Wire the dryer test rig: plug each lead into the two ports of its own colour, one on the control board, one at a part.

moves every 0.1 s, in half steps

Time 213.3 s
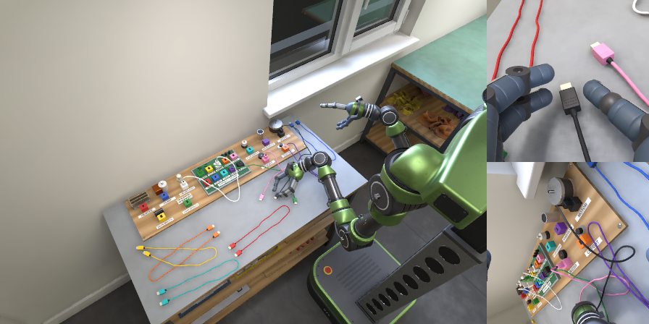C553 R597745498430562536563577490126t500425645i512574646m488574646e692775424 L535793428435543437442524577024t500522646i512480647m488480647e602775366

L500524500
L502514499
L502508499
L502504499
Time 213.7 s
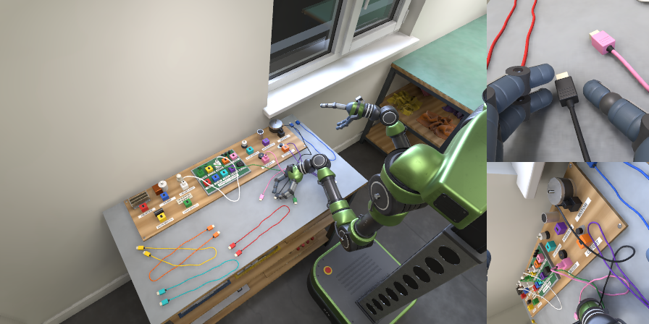C553 R597745498430562536563577490126t500425645i512574646m488574646e692775424 L535797428435543438442524578024t500522646i512480647m488480647e602775366

hold
hold
Lt500495500i500504500m500505500
Li500505500
Lt500495500i500505500m500506500
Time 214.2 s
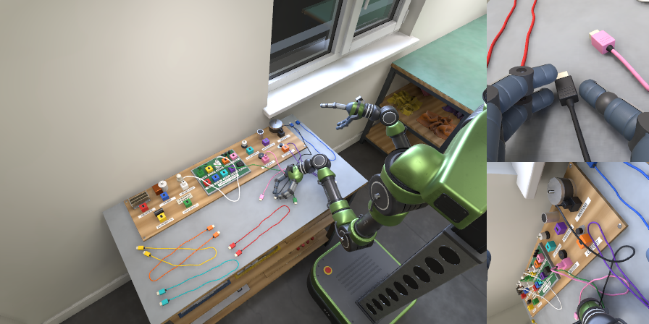C553 R597745498430562536563577490126t500425645i512574646m488574646e692775424 L535797428435543438442524578018t500517646i512484647m488481647e602775366

Lt500495500i500505500m500507499
L499502498t500495500i500505500m500507499
Lt500495500i500505500m500508499
Lt500495500i500505500
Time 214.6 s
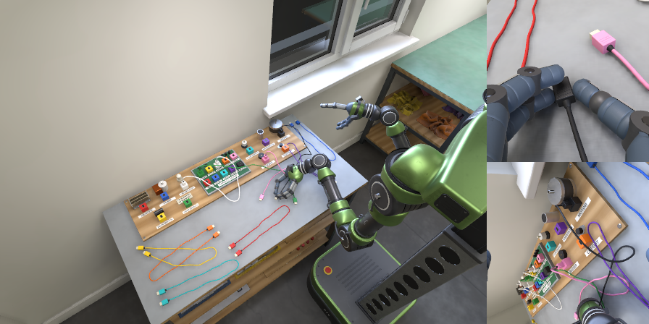C553 R597745498430562536563577490126t500425645i512574646m488574646e692775424 L535797428435543437442524577009t500512646i512489647m488483648e602775366

Lt500497500i500505500m500504499
Lt500500499i500505500
Lt500498499i500501500m500505498
Lt500484492i500510494m500517493
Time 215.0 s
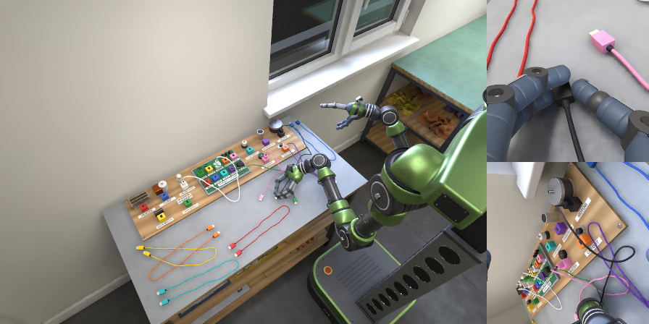C553 R597745498430562536563577490126t500425645i512574646m488574646e692775424 L535797428435543437442524577006t500511645i512493647m488482648e602775366

Lt500470482i500520488m500528487
Lt500465474i500527482m500537480
Lt500469477i500521486m500538479
Lt500471480i500519488m500539479
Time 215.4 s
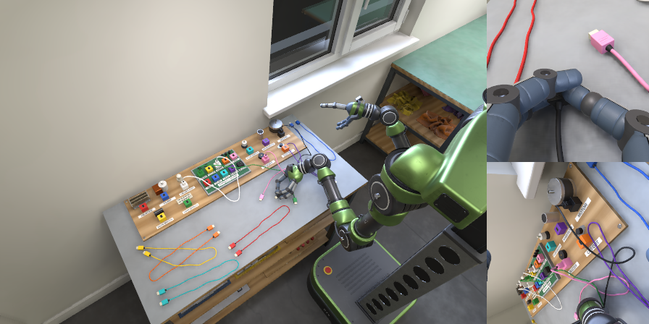C553 R597745499430562536563577490126t500425645i512574646m488574646e692775424 L535797429435543437442524578000t500504641i512502641m488481648e602775366

Lt500473482m500540478
hold
hold
L500498496506504504500
L500492496512506507500
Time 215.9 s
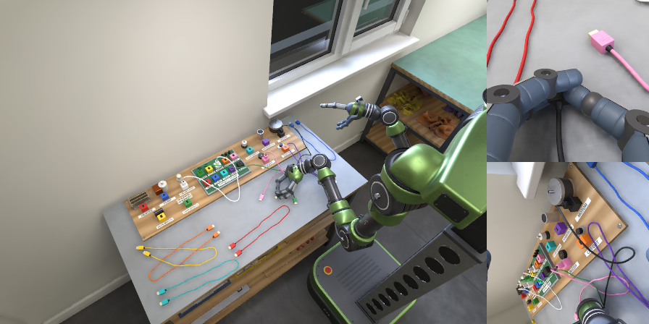C553 R597745499430562536563577490126t500425645i512574646m488574646e692775424 L535797428434543439442523578000t500504641i512502641m488481648e602775366

L500484496519512513500
L501476497526516517500t500475484i500516490m500539478
L501468497529518519500t500480489i500512493m500535482
L502464499532520520500t500485493i500508496m500531485
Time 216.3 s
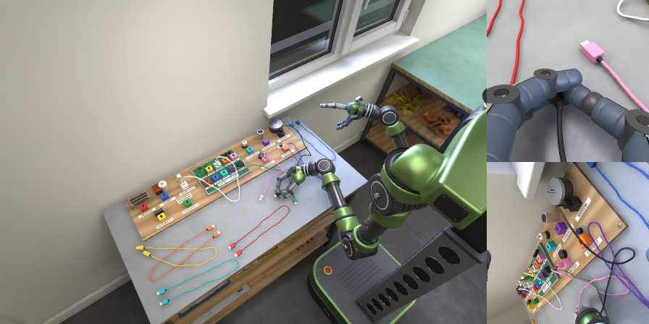C553 R597745498430562536563577490126t500425645i512574646m488574646e692775424 L534793428425545451448505585000t500505642i512502642m488482648e604775358

L498462501532522520500t500490496i500504498m500526488
L497462504534522520500t500490496i500503498m500525489
L493464503534522520500m500524489
L489464505534524520500
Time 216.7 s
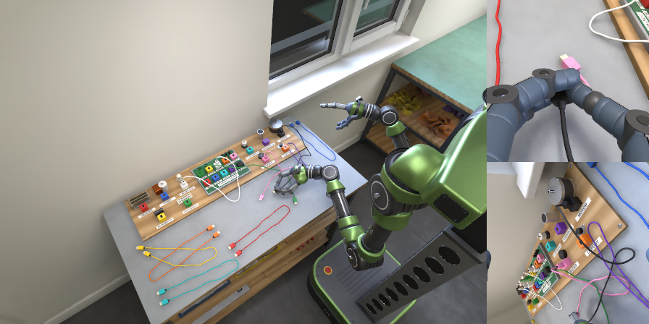C553 R597745498430562536563577490126t500425645i512574646m488574646e692775424 L533787430415543470460483590000t500506644i512501643m488482648e606775348

L488466508534524520500
L486466509533524518500
L485468511534524515500t500487494i500506497m500525489
L481466511534526515500t500489495i500504498m500524489
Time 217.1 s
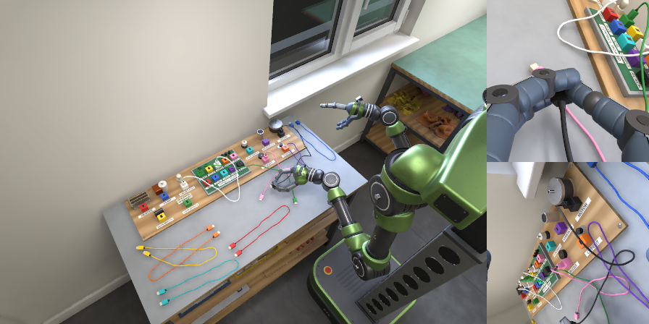C553 R597745498430562536563577490126t500425645i512574646m488574646e692775424 L530781432408539491475462589000t500506644i512501642m488482648e609773339

L480466514534528515500
L477466513533528513500
L476466516531530510500
L475464518530532508500
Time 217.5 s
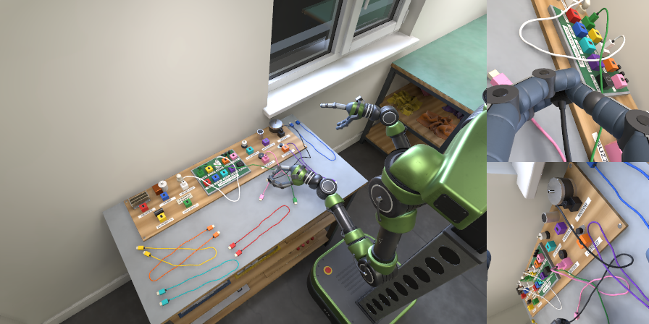C553 R597745498430562536563577490126t500425645i512574646m488574646e692775424 L526775435406532513493444582000t500507644i512501643m488482648e614772335

L474460521527536505500
L472460524525536501500
L469462528519536493500
L466464531512536488500
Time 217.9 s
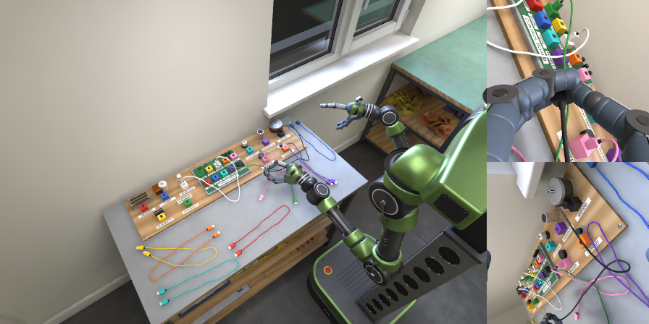C553 R597745498430562536563577490126t500425645i512574646m488574646e692775424 L521769440411529536509433574000t500507644i512501643m488482648e619772336

L463464533508536483500
L459466535503534479500
L454472535498530472500
L453480531494526468500
